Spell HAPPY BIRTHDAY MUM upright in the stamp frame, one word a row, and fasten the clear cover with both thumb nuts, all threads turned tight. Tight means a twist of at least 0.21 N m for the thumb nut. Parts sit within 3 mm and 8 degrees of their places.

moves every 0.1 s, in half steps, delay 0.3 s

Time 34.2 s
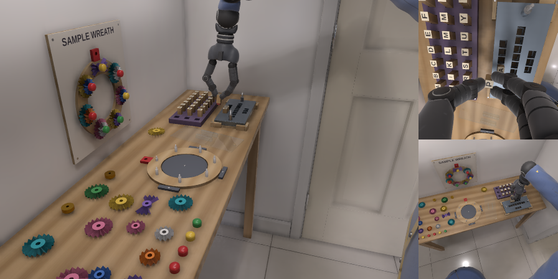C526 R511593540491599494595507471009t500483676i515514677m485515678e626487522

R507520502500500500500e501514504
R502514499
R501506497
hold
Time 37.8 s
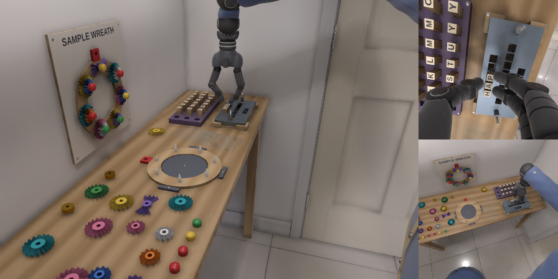C526 R515598543501600499598499481016t500480676i515519678m485519678e620486521

R425498459503510501500e428506484
R441502467501508502500e442512487
R464508477501504502500
R483512489
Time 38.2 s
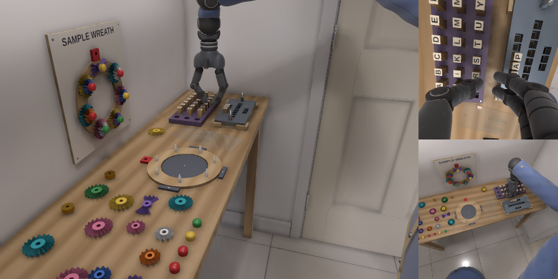C526 R498598535501600500597499474016t500480676i515519678m485519678e605484517

R496508495
hold
hold
R501504497
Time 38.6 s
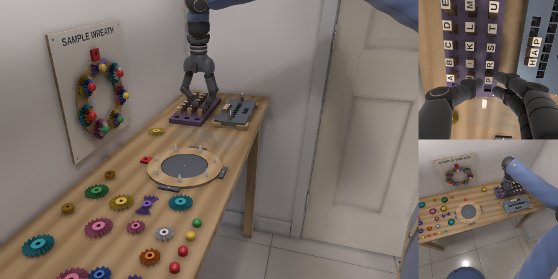C526 R491600531501600501596499471016t500480676i515519678m485519678e596486515

R502512499
R502514499500502500500
R499510498t500504500i500495500m500496500
R499506498t500505500i500494500m500495500
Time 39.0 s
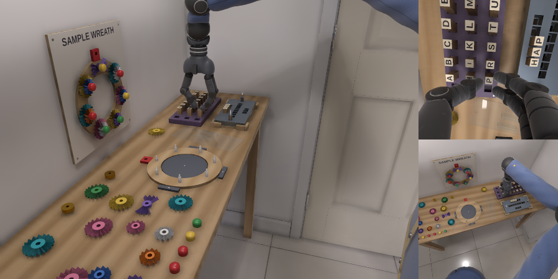C526 R491602531501600501596499471016t500480676i515519678m485519678e596486515

Ri500494500m500495500
Rt500501500i500499500m500499500
R499498498t500503499i500497499m500498499
Rt500506498i500495498m500496498
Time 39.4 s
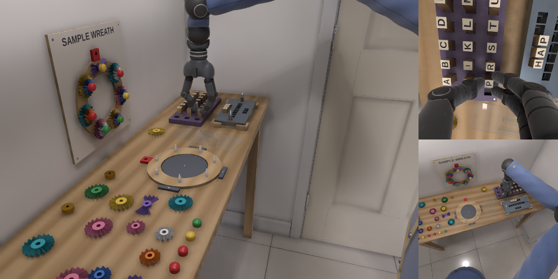C526 R491604531501600501596499470010t500483677i515515679m485516678e596488515

R499494496
R500476496t500506498i500495498m500495499
R503458497m500495498
R510446503
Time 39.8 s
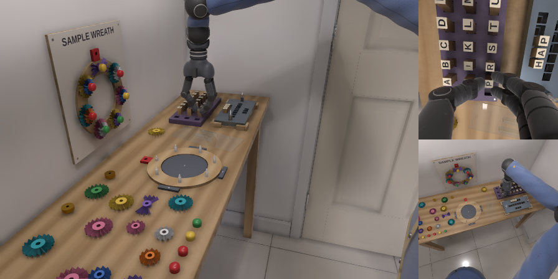C526 R491604531501600501596499470008t500484677i515514679m485515678e596488516

R521446509499500503500
R544466526496500506500e556494513
R569484543493500509500e582508525
R585496552492498512500e601520531
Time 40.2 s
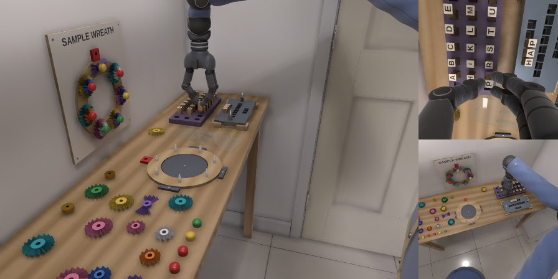C526 R492595532500600501596500470008t500484677i515514678m485515678e598485515

R588496553493498511500
R579498547493500511500
R563498537495500508500
R543508525495500504500
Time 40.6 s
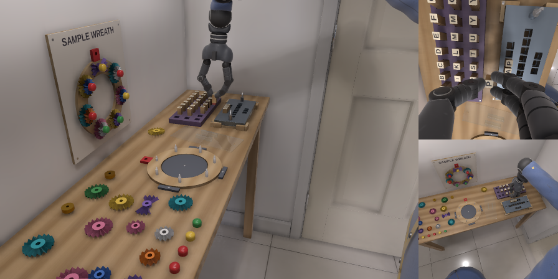C526 R507593542493600495596505471008t500484677i515514678m485515678e616485520

R524516512
R510520505500500500500
R504516500
R503508497
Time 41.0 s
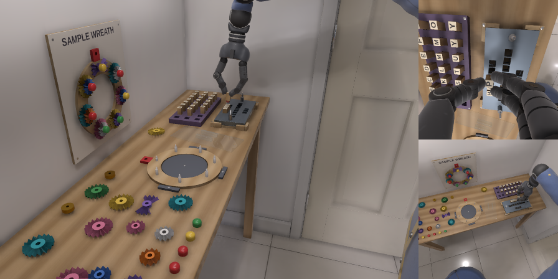C526 R519594549488599491595509471008t500484677i515514678m485515678e634490523

R501500497
hold
hold
R501498497501500502500
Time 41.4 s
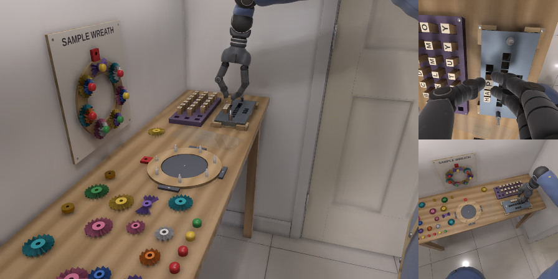C526 R520598550488599491595509471008t500484677i515514678m485515678e635492524

R503502497504498505500
R502506495505496509500
R500506494505496507500
R500506496
R499504496
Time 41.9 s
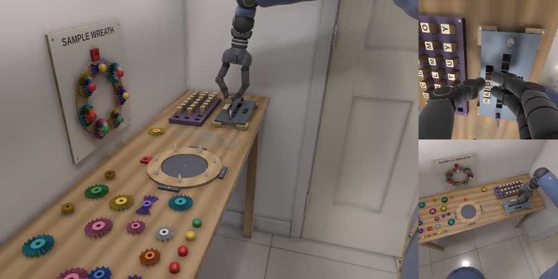C526 R521599550485599493595512472008t500484677i515514678m485515678e637493524

R499504496
R501502497
R504500500
R502498499502500495500
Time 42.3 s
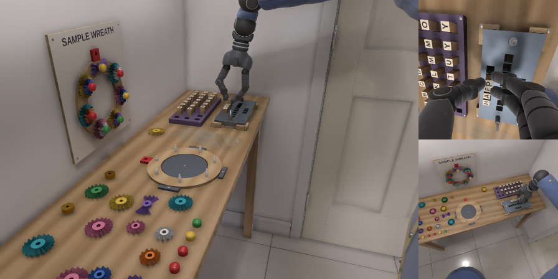C526 R520601550483598494595514473008t500484677i515514678m485515678e639495525

R495500493508500486500e450478493
R490500489512500481500
R488498490514500480500i500497499
R493498492512500485500t500503499i500499500m500498500
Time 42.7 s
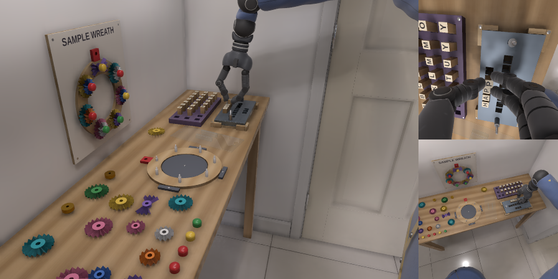C526 R520602550486599495596512474008t500484677i515513678m485515678e638495525

R499498496505500492500t500499500i500501500m500501500
R501496497t500498500i500502500m500502500
Rt500497500i500503500m500503500
Rt500497500i500503500m500503500
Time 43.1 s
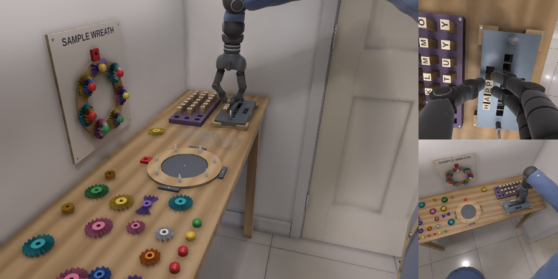C526 R519602549498600504597503474008t500484677i515514678m485516678e625489522

hold
Ri500503500m500501500
Ri500502500
hold
